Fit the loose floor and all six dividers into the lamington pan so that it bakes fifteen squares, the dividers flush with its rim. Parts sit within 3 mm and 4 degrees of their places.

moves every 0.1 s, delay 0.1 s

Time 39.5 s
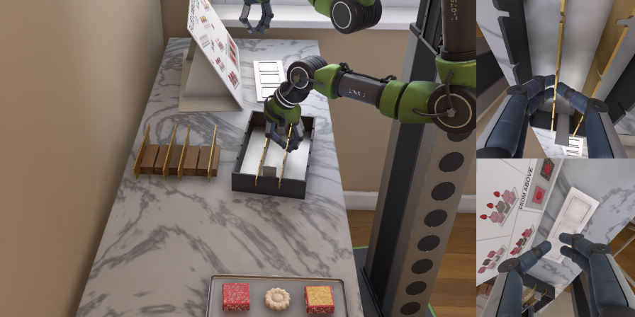C537 R513680655500600500585500553012t500485645i512514646m488514646e574642594 L530710542516597516403513521000t500507644i512494646m488494646e604639476

L501501500
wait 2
Lt500487494i500513494m500513494
L501500500t500501500i500501500m500501500
Lt500501500i500499500m500499500
L501499500t500502500i500498500m500497500
L501497500t500503500i500497500m500497500
L501493500i500497500m500497500
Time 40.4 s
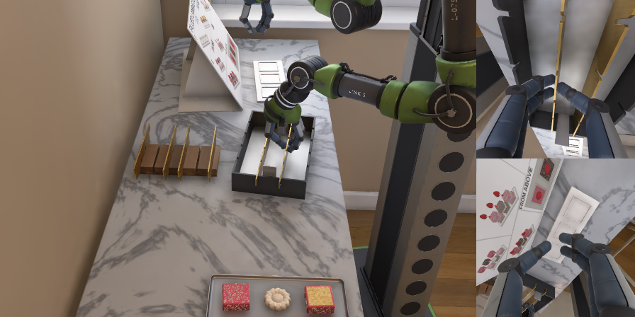C537 R513680655500600500585500553012t500485645i512514646m488514646e574642594 L530710542516597516403513521002t500510644i512492647m488491647e604639475

L499485500t500503500
L494478499i500496500m500496500
L478478499499499501500t500502501
L459483499498498501500
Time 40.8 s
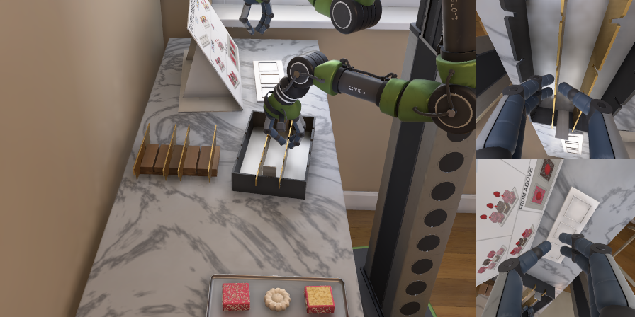C537 R513680655500600500585500553012t500485645i512514646m488514646e574642594 L529705542516597516403513521008t500513644i512488647m488488647e604639476

L444491500498497502500
L436496499498497502500
L434498499498497502500
L433498499498497502500t500501500
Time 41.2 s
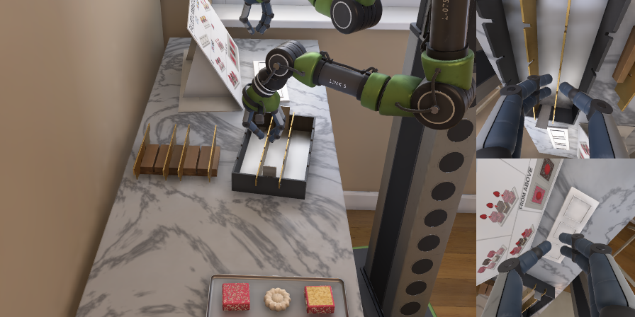C537 R512680655500600500585500553012t500485645i512514646m488514646e574642594 L511702542514598514402511518011t500515645i512486647m488486647e592642487

L434498499498497503500
L434498498498497503500
L434498498498497503500
L434498498498497503500
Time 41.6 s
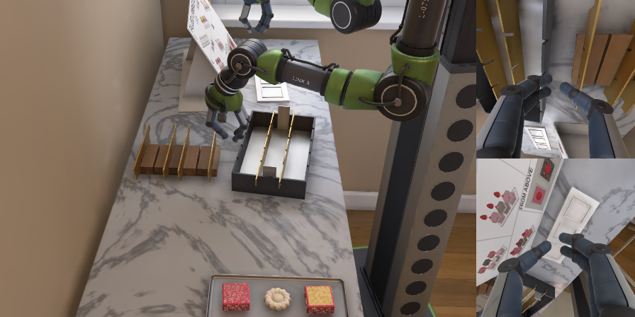C537 R512680655500600500585500553012t500485645i512514646m488514646e574642594 L488701541512599513402510515012t500515645i512486647m488486647e575642496

L434498499498497503500
L435498499498497504500
L435498499498497503500
L435498498498497503500
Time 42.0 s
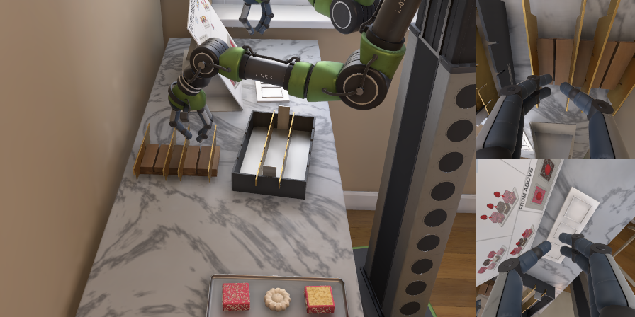C537 R512681655500600500585500553012t500485645i512514646m488514646e574642594 L465701541509599511401507511012t500515645i512486647m488486647e556639503

L436498498498497503500
L441499498498497503500
L452501499499498503500
L466503499
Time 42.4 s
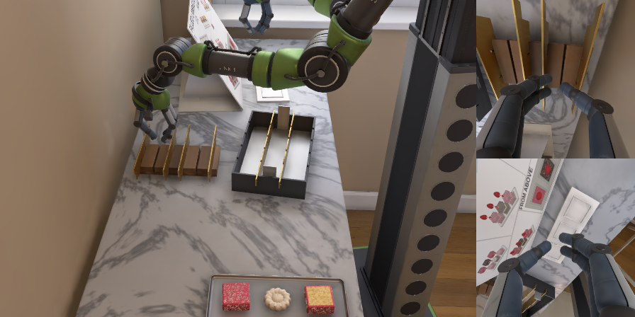C537 R512681655500600500585500553012t500485645i512514646m488514646e574642594 L444701541506599509400505508012t500515645i512486647m488486647e538630508

L482503499500499502500
L493501499
hold
hold
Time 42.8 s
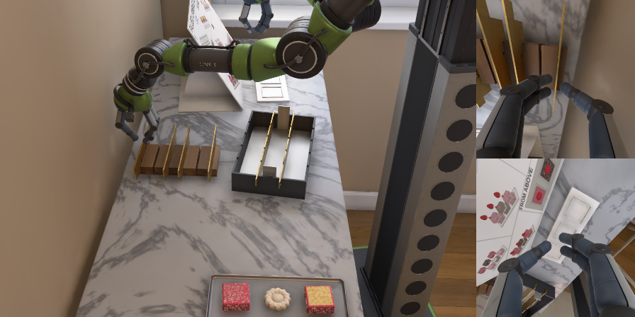C537 R512681655500600500585500553012t500485645i512514646m488514646e574642594 L437702541504600508400504507012t500515645i512486647m488486647e533627509

hold
hold
L501507499
L501514499
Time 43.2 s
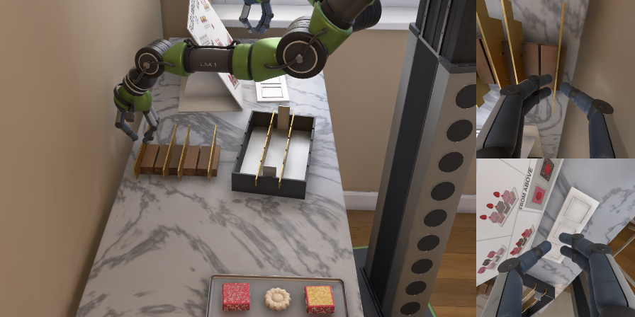C537 R512681655500600500585500553012t500485645i512514646m488514646e574642594 L437703541504600509400503507012t500515645i512486647m488486647e533627509

L501517499
L501514499t500497500i500504500m500505500
L501510499t500496500i500505500
L502507499t500496500i500505500m500506500
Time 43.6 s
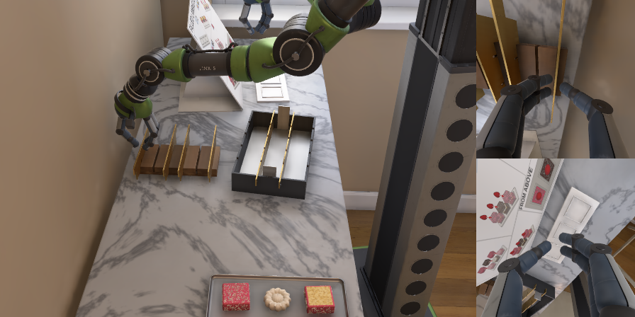C537 R512681655500600500585500553012t500485645i512514646m488514646e574642594 L437708541504600509400504507007t500513645i512489647m488489647e531626509

Lt500496501i500506500m500506500
L501501499t500496501i500505500m500505500
Lt500495500i500504500
Lt500496498i500503498m500503498
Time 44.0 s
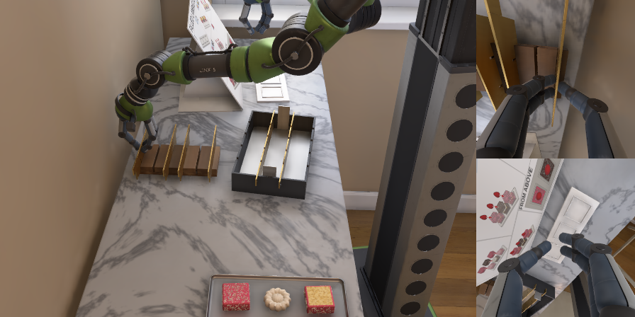C537 R512681655500600500585500553012t500485645i512514646m488514646e574642594 L437709541504600509400503507000t500510647i512493648m488493648e531625510

Lt500493496i500506497m500506497
L501498499t500490494i500508495m500509495
L501489499i500508496
L502478499t500490495i500508496m500509496
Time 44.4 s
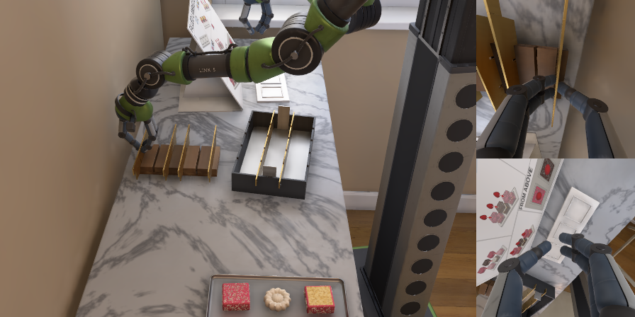C537 R512681655500600500585500553012t500485645i512514646m488514646e574642594 L437709541504600508400504507000t500509645i512494646m488494646e531626509

L505467499500498500500i500508497
L511462497500495500500
L525465494500488499500
L541473490500480499500
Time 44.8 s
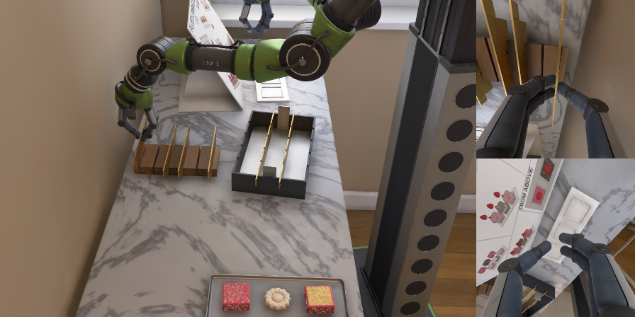C537 R512681655500600500585500553012t500485645i512514646m488514646e574642594 L440697540503600509400503501000t500509645i512494646m488494646e537630508

L555484487500473499500
L564492485500469499500
L568498484500467499500
L569500484500466498500
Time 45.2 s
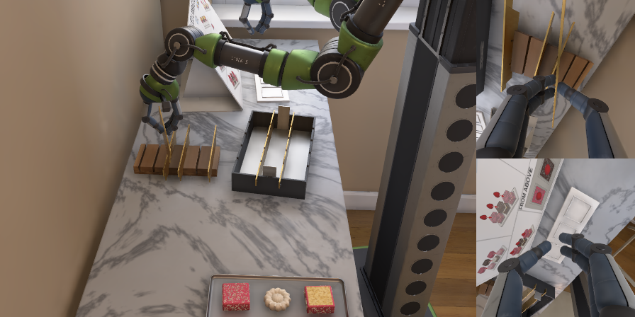C537 R513680655500600500585500553012t500485645i512514646m488514646e574642594 L462693535501599510407504465000t500509645i512494646m488494646e556638504

L569500484500465498500
L569500484500465498500
L569500484500465498500
L570500484500466499500
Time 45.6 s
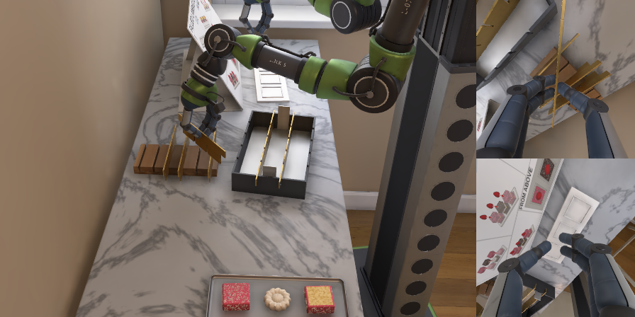C537 R512681655500600500585500553012t500485645i512514646m488514646e574642594 L482693531498599511424506435000t500509645i512494646m488494646e573642498

L570500484500466499500
L570501484501466499500
L567501484501466498500
L563502485501468498500
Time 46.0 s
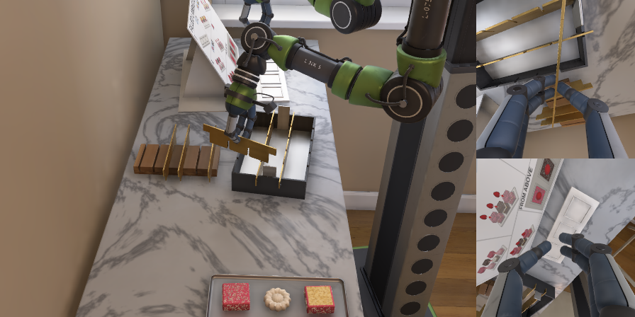C537 R512680655500600500585500553012t500485645i512514646m488514646e574642594 L504693526494599511455507411000t500509645i512494646m488494646e588643489

L552504487500474499500
L539506491500482499500
L522505494500489499500
L510503498
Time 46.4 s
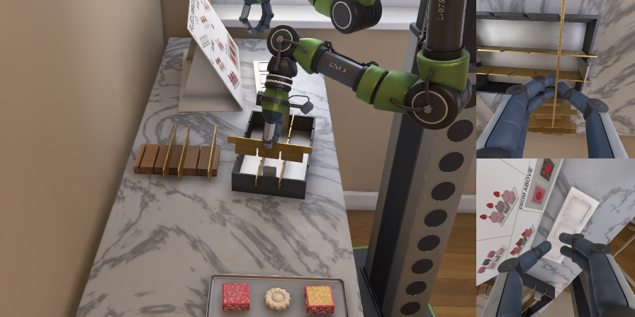C537 R513680655500600500585500553012t500485645i512514646m488514646e574642594 L519695522492599509478508403000t500509645i512494646m488494646e596641483

hold
L502500500500500499500
hold
hold
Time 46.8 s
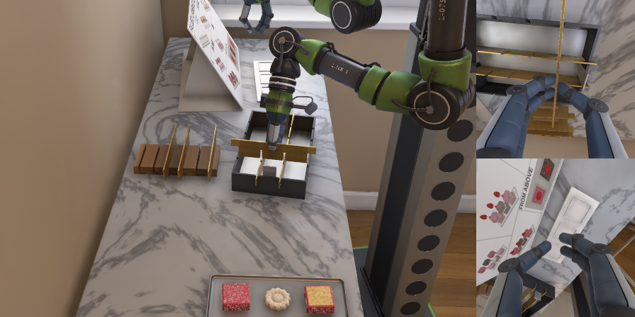C537 R512681655500600500585500553012t500485645i512514646m488514646e574642594 L519695522493599509480508402000t500509645i512494646m488494646e596641483

L501503500499501499500
L501506501499502498500
L501510502499502497500
L500511501499501496500
L498514501499500494500
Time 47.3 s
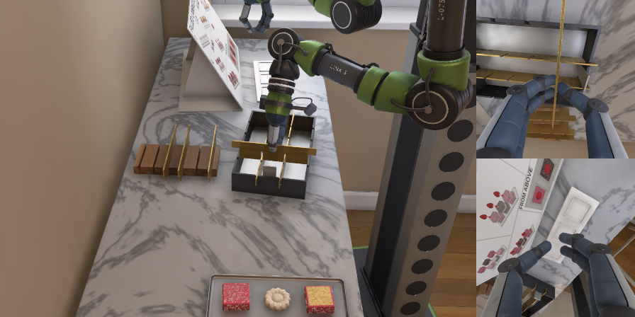C537 R512680655500600500585500553012t500485645i512514646m488514646e574642594 L520697522496600509479507403000t500509645i512494646m488494646e595642484

L497514500499500494500
L496513500499500495500
L496510501
L497508501500500500500
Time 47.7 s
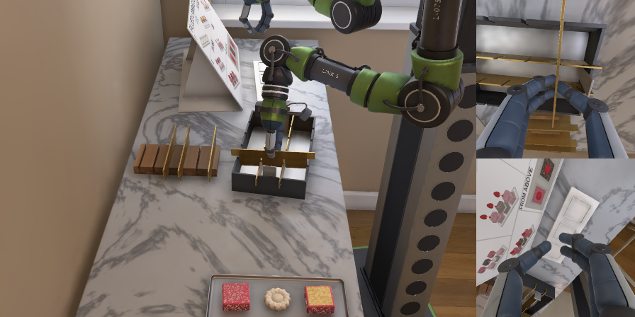C537 R512680655500600500585500553012t500485645i512514646m488514646e574642594 L519702523502600507479508403000t500509645i512494646m488494646e591642487

L500507500500500502500
L503508499500500504500
L503509499500500506500
L504511499500500507500
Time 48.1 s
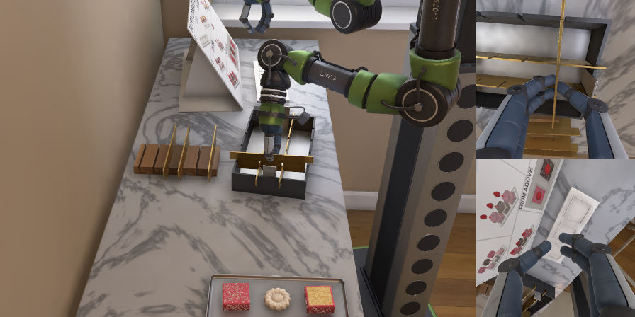C537 R513680655500600500585500553012t500485645i512514646m488514646e574642594 L518705523500600507479507402000t500509645i512494647m488494646e592642486

L505511499500500506500
L504511499500500504500
L503509499i500509496
L502506500
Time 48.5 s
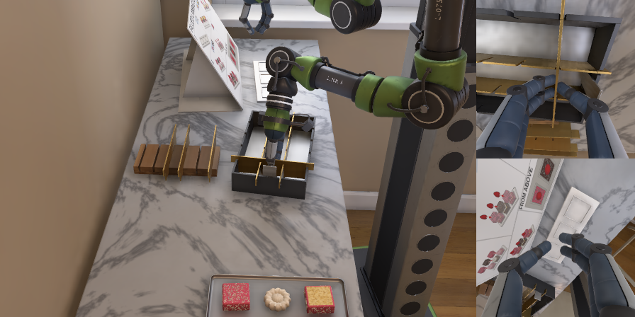C537 R512680655500600500585500553012t500485645i512514646m488514646e574642594 L519708523494600507479506402000t500509645i512494647m488494646e594642484

hold
hold
hold
Lt500493497i500507497m500507497
L501499500t500498499i500502499m500502499
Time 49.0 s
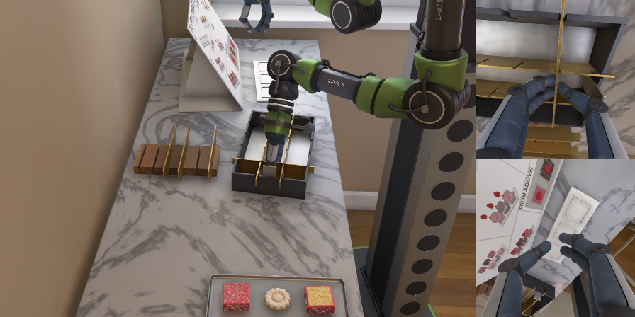C537 R512680655500600500585500553012t500485645i512514646m488514646e574642594 L519710523494600507479506402000t500510645i512493647m488493647e594642484

Lt500501500i500499500m500499500
L500498499t500502500i500498500m500498500
L500495499t500503500i500497500m500497500
L500492499t500504500i500496500m500496500
L499486500500502501500t500503500i500495500m500495500
L494481502500505501500t500501500m500495500
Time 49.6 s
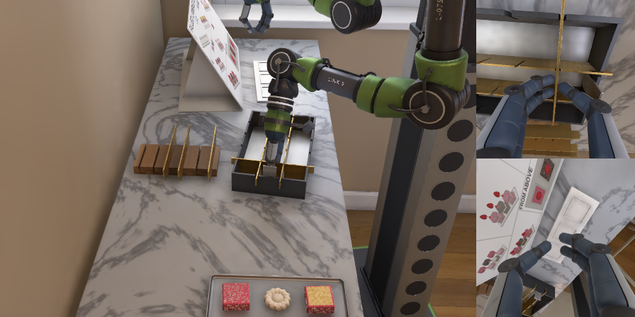C537 R512680655500600500585500553012t500485645i512514646m488514646e574642594 L519707523494600507478505403008t500514645i512489647m488489647e595642484

L478482506500514500500i500497500
L461488510500525500500t500501500
L447494513499533500500
L442496515499537501500
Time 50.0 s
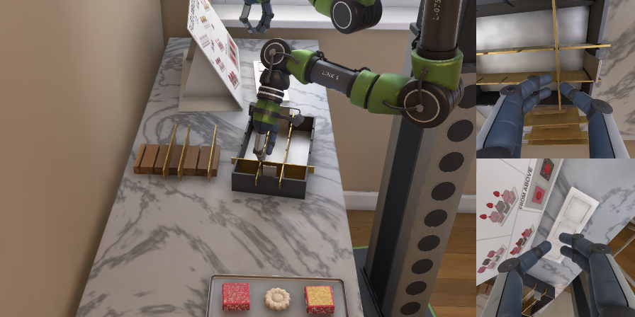C537 R513680655500600500585500553012t500485645i512514646m488514646e574642594 L509703525496600508456506410012t500515645i512486647m488486647e590642488

L440497515499538501500
L440497515500539501500
L440497515500539502500
L440497515501539502500
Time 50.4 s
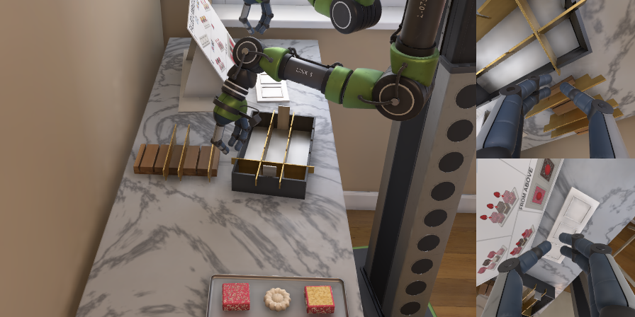C537 R512681655500600500585500553012t500485645i512514646m488514646e574642594 L489702531500600509422505438012t500515645i512486647m488486647e578643495

L440497515501538502500
L440497515501538502500
L441498515501537502500
L445498514501535502500
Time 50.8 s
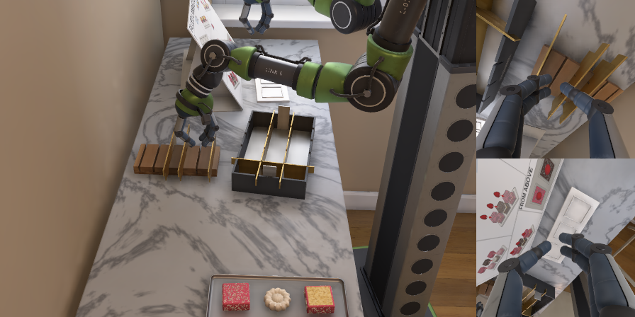C537 R512681655500600500585500553012t500485645i512514646m488514646e574642594 L468701536503600509403505477012t500515645i512486647m488486647e563640501

L455500511501529502500
L468502508501521501500
L483503505500512501500
hold
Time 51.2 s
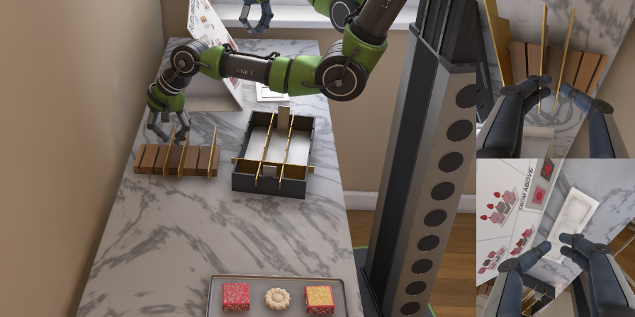C537 R512681655500600500585500553012t500485645i512514646m488514646e574642594 L455702539505600508400504505012t500515645i512486647m488486647e552637504

hold
hold
hold
hold
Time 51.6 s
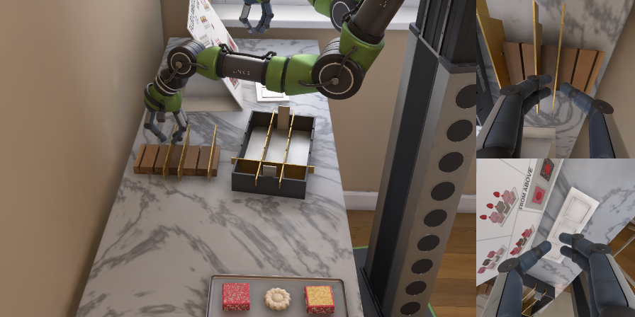C537 R513680655500600500585500553012t500485645i512514646m488514646e574642594 L455702540504600508400503506012t500515645i512486647m488486647e551637504

L501507499501500500500
L501515499
L501518499
L501515499t500497500i500504500m500504500
L501510499t500496500i500505500m500505500
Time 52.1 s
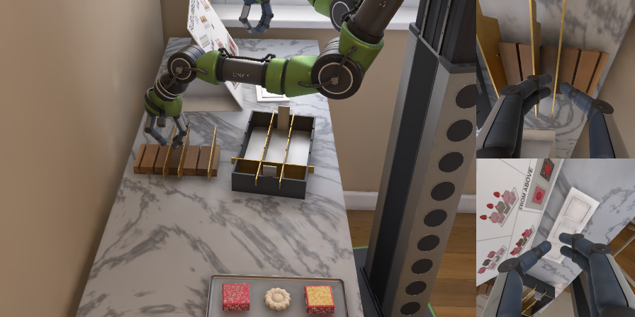C537 R512681655500600500585500553012t500485645i512514646m488514646e574642594 L455707540504600509400504506012t500515645i512486647m488486647e551636505

L501507499i500505500m500505500
Lt500496501i500505500m500505500
Lt500496501i500505500m500505500
Lt500495500i500505500m500505500
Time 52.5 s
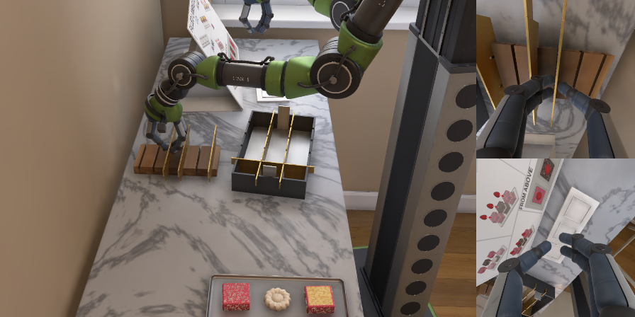C537 R512681655500600500585500553012t500485645i512514646m488514646e574642594 L455709540504600509400504506002t500511646i512492647m488492647e550636505

Lt500494497i500505498m500504498
Lt500483490i500513493m500513493
L502498499t500473482i500521487m500521487
L501489500t500471481i500524486m500523486
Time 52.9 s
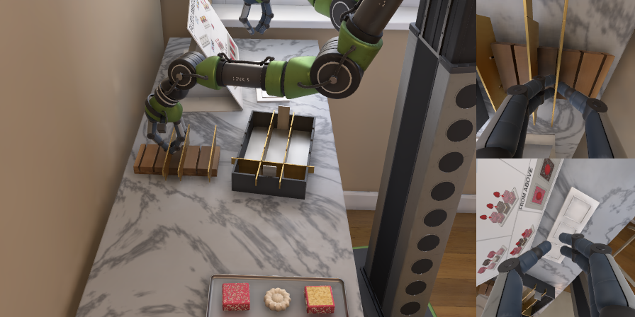C537 R512681655500600500585500553012t500485645i512514646m488514646e574642594 L455709539504600509400504506000t500508645i512494647m488494646e550636505

L501478500m500523487
L504467500500498500500t500473483
L509461499500495500500
L522462498500488499500
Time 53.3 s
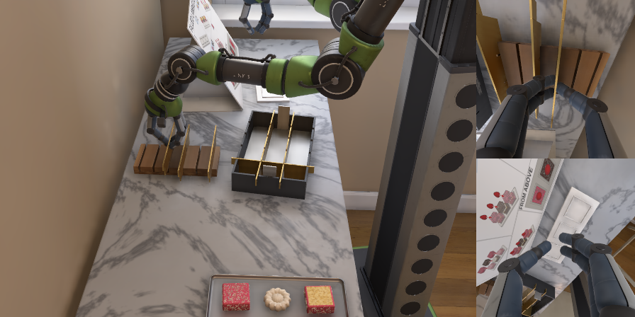C537 R512681655500600500585500553012t500485645i512514646m488514646e574642594 L456702540504600509400503505000t500507644i512494646m488494646e552637504

L536468497500479499500
L550479496500470498500
L560489496500464497500
L566496496500460497500
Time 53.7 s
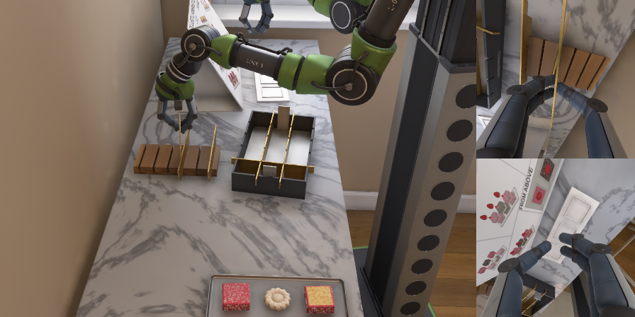C537 R512681655500600500585500553012t500485645i512514646m488514646e574642594 L467692539503599510402505481000t500507644i512494646m488494646e564641501

L568499495500459497500
L568500495501458497500
L568500495501458497500
L568500495501458498500
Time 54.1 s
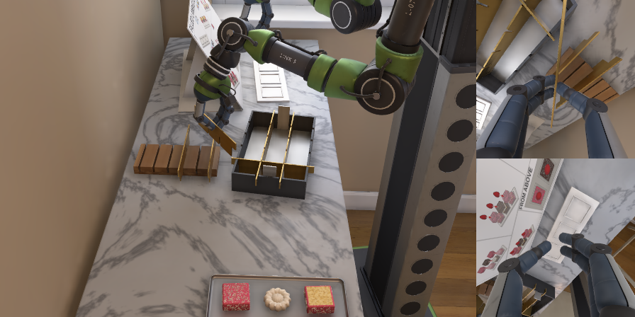C537 R512681655500600500585500553012t500485645i512514646m488514646e574642594 L489692538501599512421508439000t500507644i512494646m488494646e578643496

L568501496501459498500
L566502496502461498500
L561504496502464498500
L548508496502471498500
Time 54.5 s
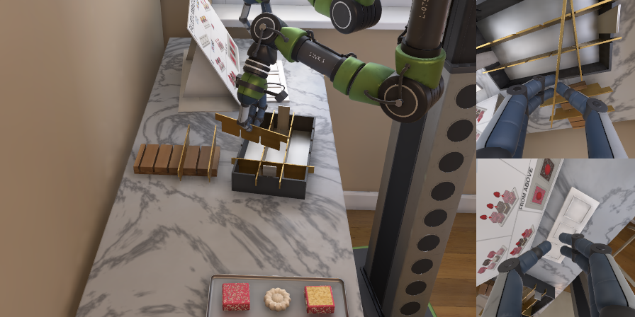C537 R512681655500600500585500553012t500485645i512514646m488514646e574642594 L511692537496599513458510410000t500507644i512494646m488494646e588643488

L534512497501480498500
L519510498500489498500
hold
L503502499500498499500
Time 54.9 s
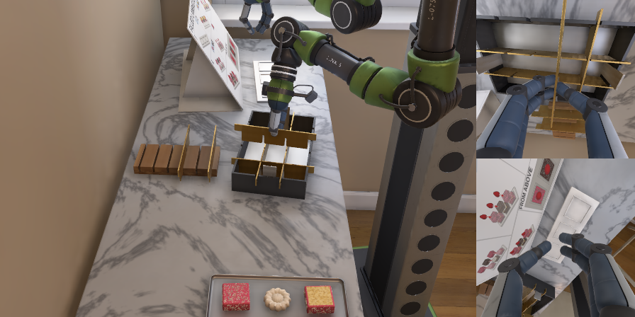C537 R513680655500600500585500553012t500485645i512514646m488514646e574642594 L522695536494599513479512403000t500507644i512494646m488494646e590642485

hold
L501500500
hold
L501503501499500499500
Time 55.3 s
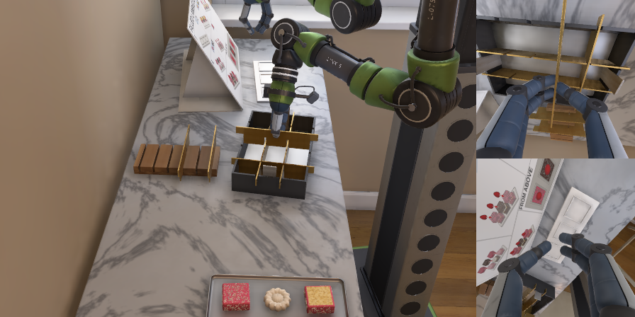C537 R512680655500600500585500553012t500485645i512514646m488514646e574642594 L522695536495599513480512403000t500507644i512494646m488494646e590642485

L500510501498500497500
L499517502497500495500
L498519501497500494500
L497517501498500495500
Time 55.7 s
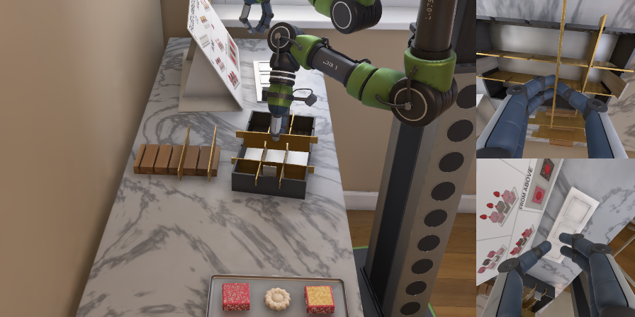C537 R512680655500600500585500553012t500485645i512514646m488514646e574642594 L522700536499599511481510402000t500507644i512494646m488494646e588642488

L496512500
L496508501t500474484i500524486m500524487
L498507500
L501508500501500502500
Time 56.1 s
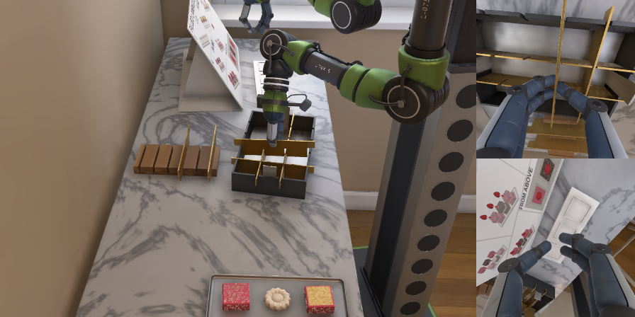C537 R512680655500600500585500553012t500485645i512514646m488514646e574642594 L521704536502600510481510402000t500507644i512494646m488494646e586643490

L502509499501500505500
L503510499501500506500
L504511499501500507500
L504511499501500505500
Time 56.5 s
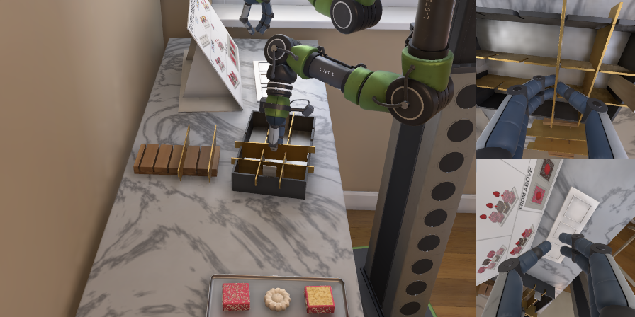C537 R512681655500600500585500553012t500485645i512514646m488514646e574642594 L521707536496599511481510402000t500507644i512494646m488494646e588642487

L503511499
L502509499
hold
hold
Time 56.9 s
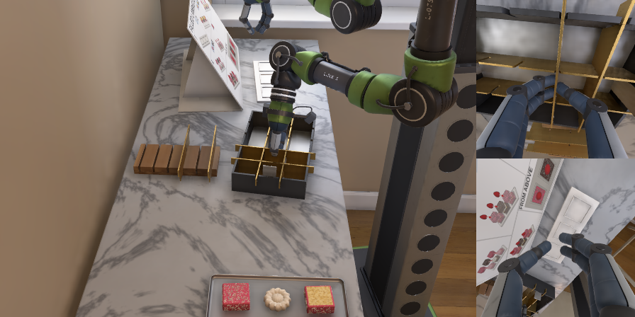C537 R513680655500600500585500553012t500485645i512514646m488514646e574642594 L522710536494599511480510402000t500507644i512494646m488494646e589642486

hold
Lt500486493i500513494m500513494
Lt500501500i500501500m500501500
L501500500t500501500i500499500m500499500
L501499499t500502500i500497500m500497500
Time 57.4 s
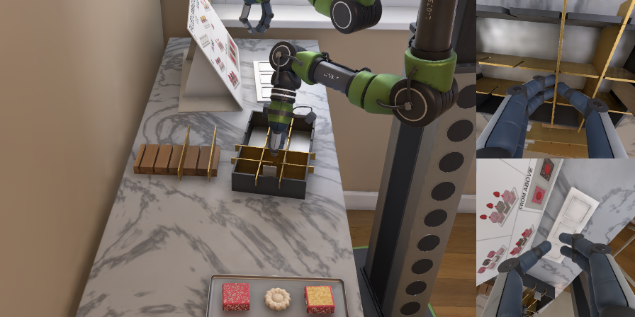C537 R513681655500600500585500553012t500485645i512514646m488514646e574642594 L522710536494599511480510402000t500510645i512493647m488493646e589642486

L501497499t500503500i500496500m500496500
L501493499t500503500i500496500m500496500
L499485500m500496500
L495478500500503500500t500502500i500497500
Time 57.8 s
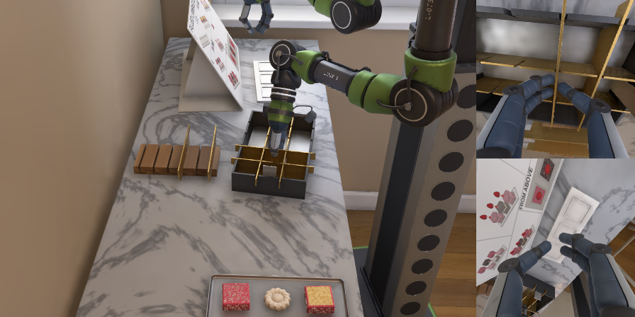C537 R512680655500600500585500553012t500485645i512514646m488514646e574642594 L522708536494599511480510402007t500513645i512489647m488488646e589642486

L481479501499513500500m500498500
L466483502499525499500t500502501i500498500
L454490502498534499500m500499500
L448495501497538499500
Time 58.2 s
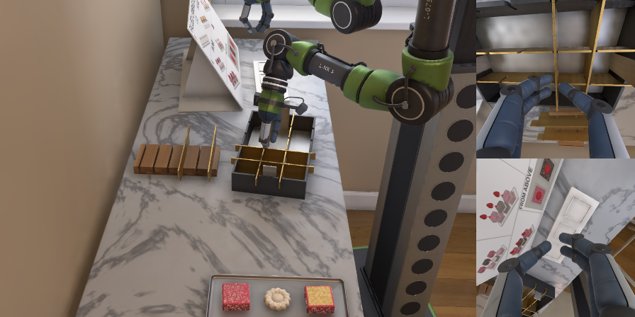C537 R513680655500600500585500553012t500485645i512514646m488514646e574642594 L513702537498599511459509409011t500515645i512486647m488487646e586643490

L446497501497539500500
L445498502497539500500
L446498502497539501500
L446498502497539501500
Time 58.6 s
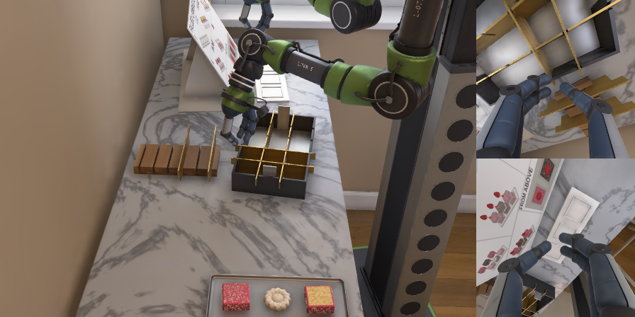C537 R512681655500600500585500553012t500485645i512514646m488514646e574642594 L495701538504600508424508436012t500515646i512486647m488486646e578643496

L446498502498540502500
L446498502498540502500
L447499502498539502500
L450500502498536502500
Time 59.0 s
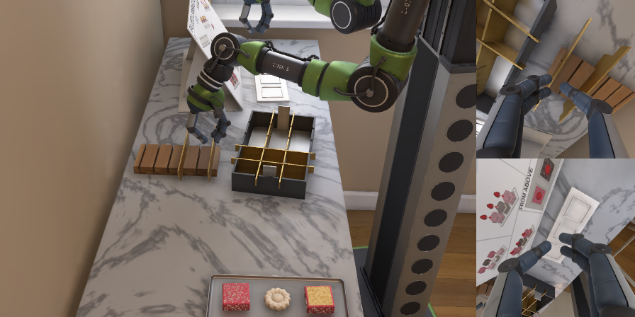C537 R512681655500600500585500553012t500485645i512514646m488514646e574642594 L476701538505600503403506476012t500515646i512486647m488486646e567641501

L460502502499530502500
L471503502499522502500
L484503501500513502500
hold
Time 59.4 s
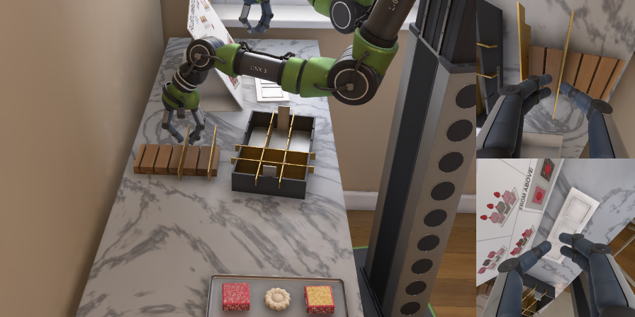C537 R512681655500600500585500553012t500485645i512514646m488514646e574642594 L465702539504600499400504505012t500515646i512486647m488486646e559639503

hold
hold
hold
hold
